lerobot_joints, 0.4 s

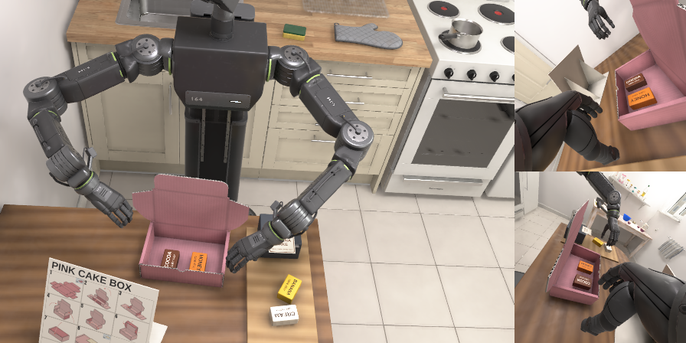R joints 63 63 -60 96 108 -72 -36, 493 -250 1023, -16 7 -98, 42 91 0, 60, tips 12 3 105, 17 75 105, 3 75 105, -10 76 102, -23 78 91. L joints 77 38 -90 80 111 -43 -43, 583 87 955, 3 -13 -99, -34 93 -14, 60, tips 12 -3 104, 18 -76 105, 3 -76 106, -11 -76 102, -23 -77 91. Torso joints 770. Base. Camera 1398 -13 2148, -69 9 -72, 2 99 10
{"right_j1.pos": 62.7, "right_j2.pos": 63.0, "right_j3.pos": -59.8, "right_j4.pos": 96.1, "right_j5.pos": 107.6, "right_j6.pos": -71.8, "right_j7.pos": -35.5, "right_grip.pos": 74, "right_thumb_x.pos": 12.2, "right_thumb_y.pos": 3.0, "right_thumb_z.pos": 104.6, "right_index_x.pos": 17.4, "right_index_y.pos": 75.5, "right_index_z.pos": 105.3, "right_middle_x.pos": 3.4, "right_middle_y.pos": 75.2, "right_middle_z.pos": 105.3, "right_ring_x.pos": -10.4, "right_ring_y.pos": 75.7, "right_ring_z.pos": 101.9, "right_little_x.pos": -23.3, "right_little_y.pos": 77.6, "right_little_z.pos": 90.8, "left_j1.pos": 77.1, "left_j2.pos": 38.2, "left_j3.pos": -90.0, "left_j4.pos": 79.9, "left_j5.pos": 110.8, "left_j6.pos": -43.1, "left_j7.pos": -42.6, "left_grip.pos": 75, "left_thumb_x.pos": 12.2, "left_thumb_y.pos": -3.0, "left_thumb_z.pos": 104.1, "left_index_x.pos": 17.6, "left_index_y.pos": -76.0, "left_index_z.pos": 105.4, "left_middle_x.pos": 3.1, "left_middle_y.pos": -75.8, "left_middle_z.pos": 105.5, "left_ring_x.pos": -10.7, "left_ring_y.pos": -76.5, "left_ring_z.pos": 102.1, "left_little_x.pos": -22.8, "left_little_y.pos": -77.4, "left_little_z.pos": 90.8, "t1.pos": 769.7, "forward.pos": 0.0, "left.pos": 0.0, "turn_left.pos": 0.0}

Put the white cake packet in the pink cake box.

{"right_j1.pos": 62.7, "right_j2.pos": 62.9, "right_j3.pos": -59.8, "right_j4.pos": 96.0, "right_j5.pos": 107.6, "right_j6.pos": -71.9, "right_j7.pos": -35.5, "right_grip.pos": 74, "right_thumb_x.pos": 12.2, "right_thumb_y.pos": 3.0, "right_thumb_z.pos": 104.6, "right_index_x.pos": 17.4, "right_index_y.pos": 75.1, "right_index_z.pos": 105.1, "right_middle_x.pos": 3.5, "right_middle_y.pos": 75.4, "right_middle_z.pos": 105.3, "right_ring_x.pos": -10.4, "right_ring_y.pos": 75.8, "right_ring_z.pos": 101.9, "right_little_x.pos": -23.3, "right_little_y.pos": 77.7, "right_little_z.pos": 91.1, "left_j1.pos": 84.7, "left_j2.pos": 43.2, "left_j3.pos": -101.7, "left_j4.pos": 85.0, "left_j5.pos": 86.4, "left_j6.pos": -30.5, "left_j7.pos": 1.0, "left_grip.pos": 77, "left_thumb_x.pos": 12.3, "left_thumb_y.pos": -2.3, "left_thumb_z.pos": 104.1, "left_index_x.pos": 17.5, "left_index_y.pos": -76.5, "left_index_z.pos": 105.4, "left_middle_x.pos": 3.2, "left_middle_y.pos": -76.3, "left_middle_z.pos": 105.5, "left_ring_x.pos": -10.7, "left_ring_y.pos": -77.0, "left_ring_z.pos": 102.0, "left_little_x.pos": -22.8, "left_little_y.pos": -78.2, "left_little_z.pos": 90.9, "t1.pos": 769.7, "forward.pos": 0.1, "left.pos": 0.1, "turn_left.pos": 0.0}
